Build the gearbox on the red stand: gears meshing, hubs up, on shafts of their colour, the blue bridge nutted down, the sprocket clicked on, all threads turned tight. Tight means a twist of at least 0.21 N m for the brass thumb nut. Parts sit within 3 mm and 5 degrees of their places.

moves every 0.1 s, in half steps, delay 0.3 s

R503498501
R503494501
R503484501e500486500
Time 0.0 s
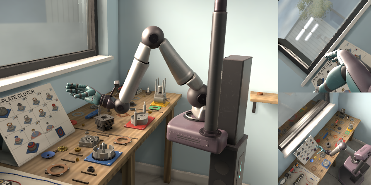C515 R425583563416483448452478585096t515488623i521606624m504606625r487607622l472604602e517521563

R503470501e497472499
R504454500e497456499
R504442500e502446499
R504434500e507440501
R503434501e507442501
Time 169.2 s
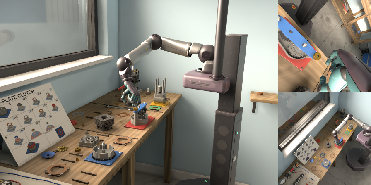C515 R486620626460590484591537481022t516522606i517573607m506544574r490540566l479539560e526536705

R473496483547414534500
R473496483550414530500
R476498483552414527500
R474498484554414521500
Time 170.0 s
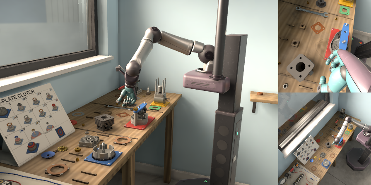C515 R476620620448582478537545581022t516522606i517573607m506544574r490540566l479539560e523525679

R469498480553412493500
R469500480553410488500
R468502478551410485500
R467504479549410481500
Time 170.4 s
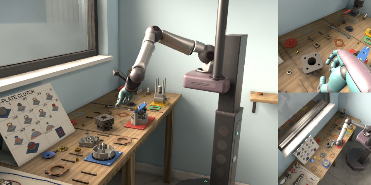C515 R470620616457588481486514598022t516522606i517573607m506544574r490540566l479539560e523523669

R466508477547410478500
R466510477545410474500
R464516474543410471500
R465522476540414468500e490528503
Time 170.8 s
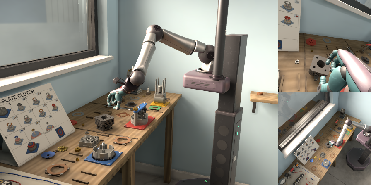C515 R465621613474596491436490576022t516522606i517573607m506544574r490540566l479539560e524522664

R467528479534422471500e488536502
R473532483527436475500e487542500
R483532489517456485500
R491530491510476493500
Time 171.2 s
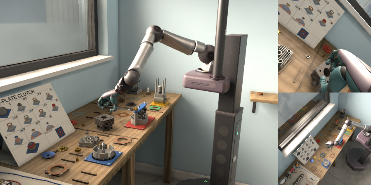C515 R458624609494599511403492522022t516522606i517573607m506544574r490540566l479539560e523525664

R498522496504490498500
R502516499
hold
R503502501
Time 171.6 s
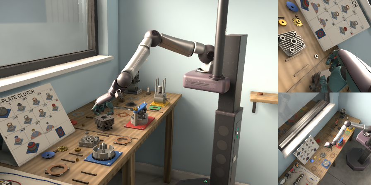C515 R454630607500598521400500497022t516522606i517573607m506544574r490540566l479539560e522530664

hold
hold
hold
B500502500
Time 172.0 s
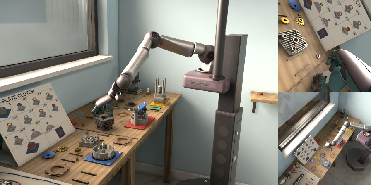C515 R454632607500598521400501495022t516522606i517573607m506544574r490540566l479539560e521531664

B498508500
B496518500
B493530500
B491541500
B489548500
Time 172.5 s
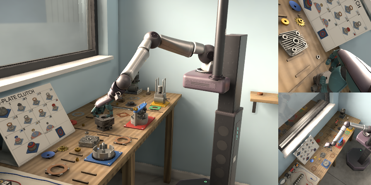C515 R453632604499598521400500495022t516522606i517573607m506544574r490540566l479539560e520532660

B489553500
B488555500
B488555500
B488551500
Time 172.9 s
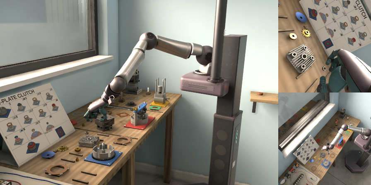C515 R446632587500598521400501495022t516522606i517573607m506544574r490540566l479539560e514532647

B490546500
R504496503 B492538500
B494529500
B496518500
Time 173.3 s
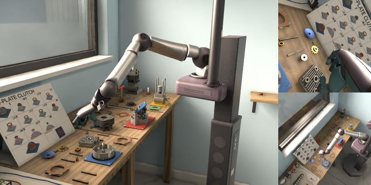C515 R437632565500598521400501495022t516522606i517573607m506544574r490540566l479539560e505531625

hold
hold
R504498503 B500500500
R502510499
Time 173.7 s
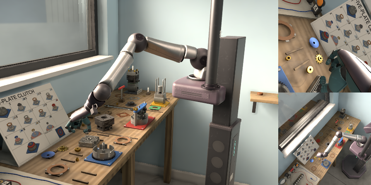C515 R433632555500598521400501495022t516522606i517573607m506544574r490540566l479539560e500531613

R503524494
R505546497
R505560502
R505560502
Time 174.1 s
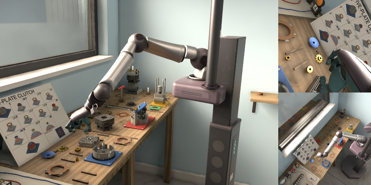C515 R433634555500598521400501495022t516522606i517573607m506544574r490540566l479539560e500533612

R504550500499498503500
R504532500
R503520501
R503508501
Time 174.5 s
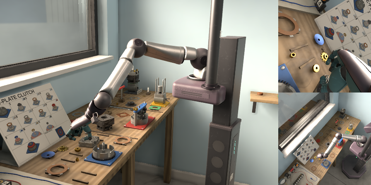C515 R433643555500598521400501495022t516522606i517573607m506544574r490540566l479539560e499538610

R503504501
hold
hold
hold
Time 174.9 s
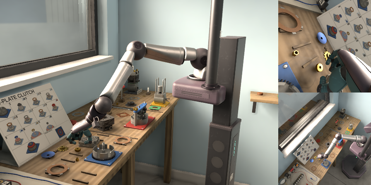C515 R433647555498598521400500494022t516522606i517573607m506544574r490540566l479539560e498541609

hold
hold
R504496503
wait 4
R495506498500502500500
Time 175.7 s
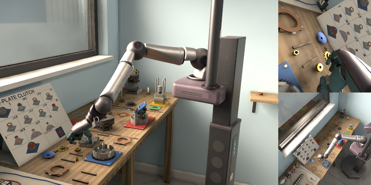C515 R433647555498598521400500494022t516522606i517573607m506544574r490540566l479539560e498541609

R489516497
R485526497
R487530498
R493528499
R497522499500500500500
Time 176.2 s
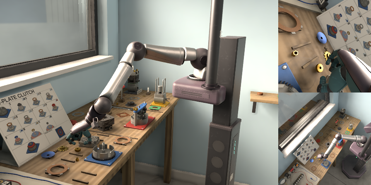C515 R432648555499598521400500495022t516522606i517573607m506544574r490540566l479539560e498542608

R502516499
R503510501
R503504501
hold
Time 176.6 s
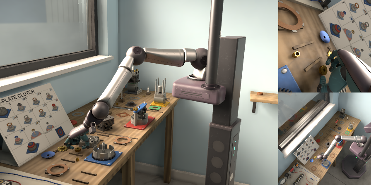C515 R430654555499598521400500495022t516522606i517573607m506544574r490540566l479539560e498548606

hold
Rt501505500i500495500
hold
hold
Ri500495500
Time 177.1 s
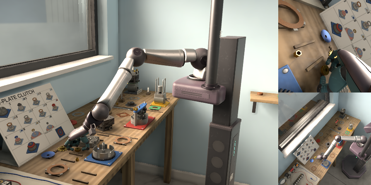C515 R430655555499598521400500495022t516522606i517573607m506544574r490540566l479539560e498549606

Ri501495500
Rt500501500
Rt499500499i500499499
Rt500505498i500496498m500500497r500500498l500500498
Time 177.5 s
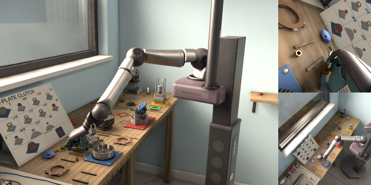C515 R430655555499598521400500495014t517526606i517568607m506544574r490540566l479539560e498549606

Rt501509497i501492496r500500497l500500497
Rt501509497i502491496m500500497l501500497
R503496501t501510497i502489496m500500497r500500497l501500497
R503490501m500500497r500500497
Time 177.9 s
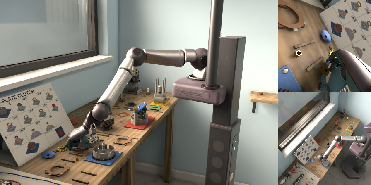C515 R430655555499598521400500495013t517526606i517566607m506544574r490540566l479539559e498549606

R503478501m500500497l500500498
R505458504500496500500t501510496i502489495m500500497r500500497l500500498
R510438511500492500500
R524416528500484500500m500500497r500501497l500501498
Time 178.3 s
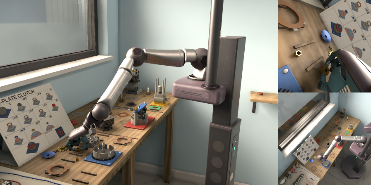C515 R430655555499598521400500495012t517528606i518565608m506544570r490540562l479539556e498548606

R538402550500478500500
R555404575500470500500m500500497r500501498l500501498
R570418595500464500500e533392616
R581436609499456498500e546402627
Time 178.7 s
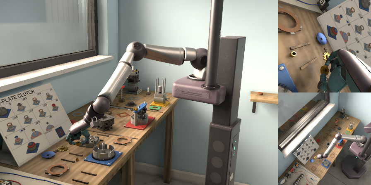C515 R431645556498598521400500491012t518528606i518565608m506544566r490540559l479539554e498540611

R587450615499450498500m500501499r500501499l500501499e557412631
R590462620499446498500e567424629
R592470621500444500500e575438628
R594478625499440498500r499502499e584450627
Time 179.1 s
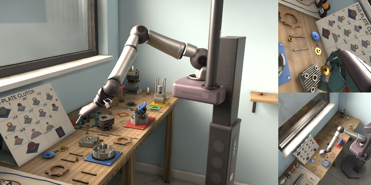C515 R442630571493598520405500470012t518528606i518565608m506544564r490541557l478540552e504520630

R594484625501438497500e591460622
R592488625501436497500e597466612
R592490625500436500500
R591488626500438500500
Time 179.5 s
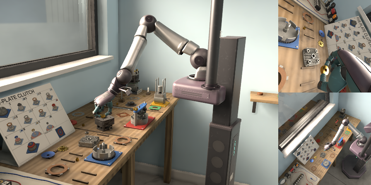C515 R457624593487598517420499440012t518528606i518565608m506545563r490542556l478541551e517508653

R591490626499438498500
R591490626499440498500
R592490628499442498500
R592490628499446498500
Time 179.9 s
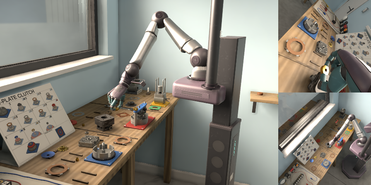C515 R472622615481598511449500414012t518528606i518565608m506545563r490543556l478541551e534502672

R592490628501448497500
R589492627502454499500
R587496624502460499500
R580504614500468500500
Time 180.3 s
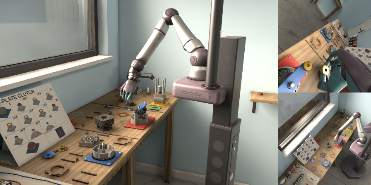C515 R488620636479598504482500402012t518528606i518565608m506545563r490543556l478541551e550498680

R570514599499476498500
R550522571499484498500
R530526545
R516524521502496499500
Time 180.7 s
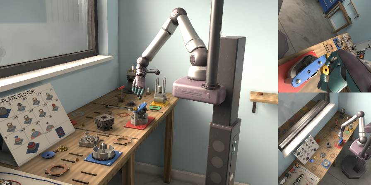C515 R505620660479598498509500400012t518528606i518565608m506545563r490543556l478541551e564499687

R507520510
R504512503
hold
hold
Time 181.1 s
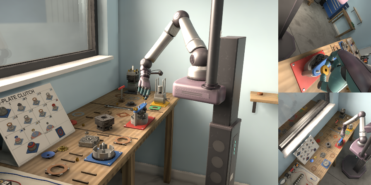C515 R510624668479598497515500401012t518528606i518565608m506545563r490543556l478541551e565502689

hold
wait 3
R499500498
hold
hold
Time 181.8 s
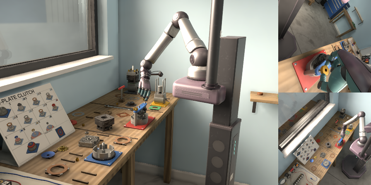C515 R511625668480598497515500401012t518528606i518565608m506545563r490543556l478541551e564503690

hold
R500500496497500504500i502488493
R499502494494500505500
R501502493
R501504497497500504500
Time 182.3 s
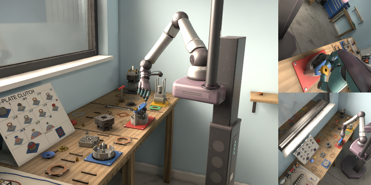C515 R510626668479598497515500401012t518528606i518565608m506545563r490543556l478541551e564503690

R501504497
R501508497
R501508497
R501512497
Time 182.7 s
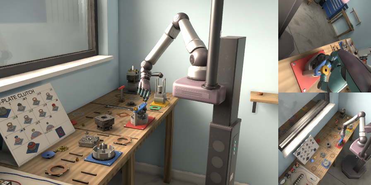C515 R510626667477597495515498401012t518528606i518565608m506545563r490543556l478541551e565505691

R501510497
R501508497500504500500
R501504497500528500500
R501502497500560500500
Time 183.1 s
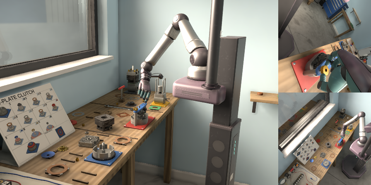C515 R510628667477597495515498401012t518528606i518565608m506545563r490543556l478541551e565506692

R499502498500596500500e567486503
R499502498500620500500
R498502501500632500500
R500502500500632500500
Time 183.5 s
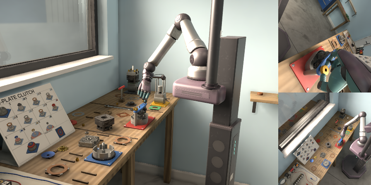C515 R510628668476597502485498401012t518528606i518565607m506545563r490543556l478541551e572505693

R503504501499630498500e631594544
R503504501499630498500e596610547
R503504501500632500500e519590540
R503502501501634502500e425546525
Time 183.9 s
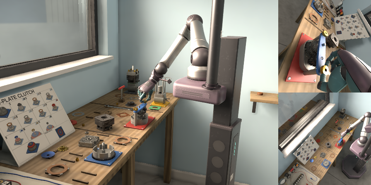C515 R510629669483597517425498434013t518527606i518565607m506545563r490543556l478541551e586507695

R501502502501638502500e360528517
R501502502501640502500
R501502502503642501500e343578510
R503502501503642501500e363596506
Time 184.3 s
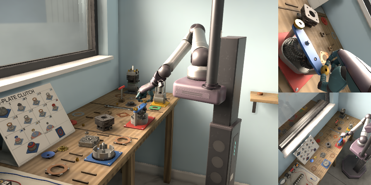C515 R511629669503597523402499518012t518528606i518565607m506545563r490543556l478541551e586521702

R504502500504642498500
R504502500503642496500e382536473
R506502499501642497500e391478455
R505502497502642499500e412456453
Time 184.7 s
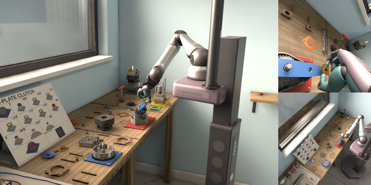C515 R512629669517597514441499581013t518527606i518565607m506545563r490543556l478541551e567531704

R505502497502644499500t501511496i501488496e443462464
R504502498502644499500
R504502498499644498500
R503502496500644500500
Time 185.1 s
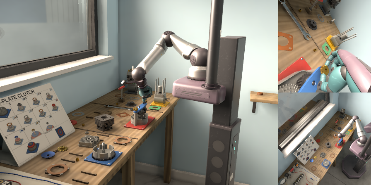C515 R513629668523597496523499597013t518527606i518565607m506545563r490543556l478541551e549533698

R503502496500642500500
R503502496500642500500
R503502496498642501500
R501502497498644501500e604536539
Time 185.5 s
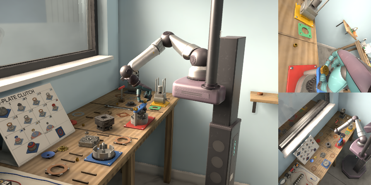C515 R512629667510597479594498535012t518527606i518565607m506545563r490543556l478541551e550534699

R501502497497644499500
R499502498497644499500
R499502498498642501500
R499502498500642500500
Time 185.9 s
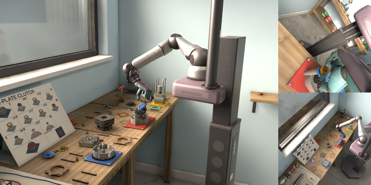C515 R511629667492597478592499461012t518527606i518565607m506545563r490543556l478541551e561537704

R497502499500642500500
R498502501498644501500
R498502501498642501500
R498504501498638501500
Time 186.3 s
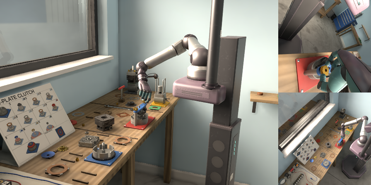C515 R510629667478597492530499405012t518527606i518565608m506545563r490543556l478541551e584538707

R499504503501626502500
R499502503501604502500
R499502503501578502500
R499502503499544503500
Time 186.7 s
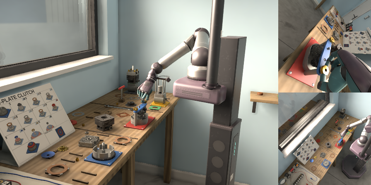C515 R510629668480597513441499419012t518527606i518565607m506545563r490543556l478541551e599522701

hold
R498502501500506500500
R498502501
hold
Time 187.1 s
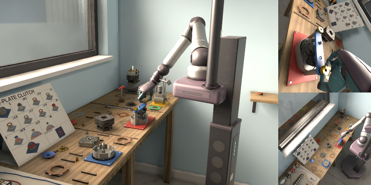C515 R510629669485597518418498443012t518527606i517565608m506545563r490543556l478541551e591510697

hold
Rt500507497i501493497
Rt500501500i500499500
Rt500498500i500502500
Rt500495501i500504500
Rt499494500i499506500m500500502r500499501l500499501
Rt498494500i499506500m500499506r500499502
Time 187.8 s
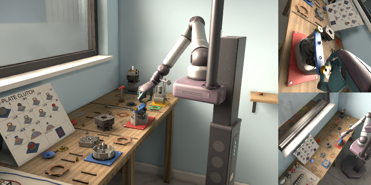C515 R510629669485597519417498444013t518527606i517565608m506545563r490543556l478541551e590509697

R502498499t498498500i499503500r500498506l501498505
Rt499501500m500500506r500499504l501499504
Rm500500506r500497504l501498504
R502494499r500499505l500500504
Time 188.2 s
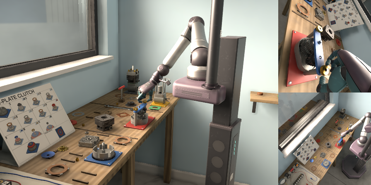C515 R510629669485597519417498444022t517521607i517572608m506544567r490542557l478541552e590510697

R501490497499488498500
R500482496495462494500m500500501e565556520
R502480499490430489500m500500501l501500501e577600535
R505486504490402485500r500500501l501500501
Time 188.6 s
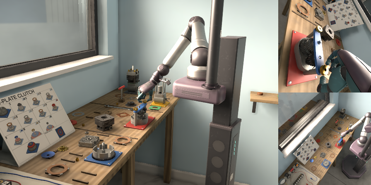C515 R510628669485597518418498443021t517522607i517572608m506544573r490540564l478539558e591510697

R503492501492382484500
R500498496495368482500
R499500494499360480500
R499500494502356478500
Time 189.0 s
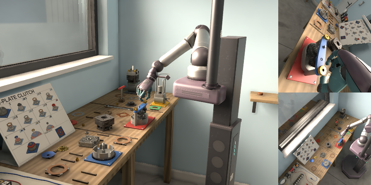C515 R510626669486599508449500414020t517522607i517572608m506544574r490540566l479539559e600523701

R501498493506356481500
R503498492507356487500
R503498494503356494500e366486468
R504500495503356496500
